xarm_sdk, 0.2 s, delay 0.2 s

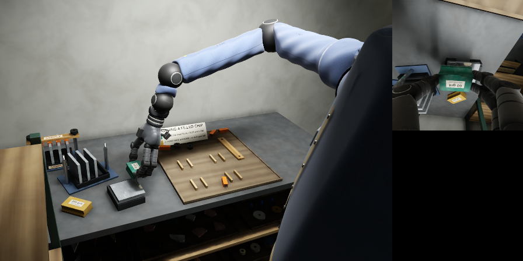R 753 -187 958, 19 33 -93, -87 50 -1, 62, tips 0 -47 176, 15 37 177, -15 37 177. Camera 97 611 1654, 41 -78 -46, -87 -49 5
arm.set_servo_cartesian([753.2, -186.6, 958.2, -179.6, 22.2, -119.6])
arm.set_gripper_position(346)
arm.move_thumb(0.0, -47.3, 176.3)
arm.move_index(15.2, 37.3, 177.4)
arm.move_middle(-15.2, 37.1, 177.4)

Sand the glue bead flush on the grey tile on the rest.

arm.set_servo_cartesian([731.1, -168.5, 965.9, -179.9, 22.3, -119.7])
arm.set_gripper_position(264)
arm.move_thumb(0.0, -26.0, 172.4)
arm.move_index(15.2, 20.5, 173.5)
arm.move_middle(-15.2, 21.3, 173.7)
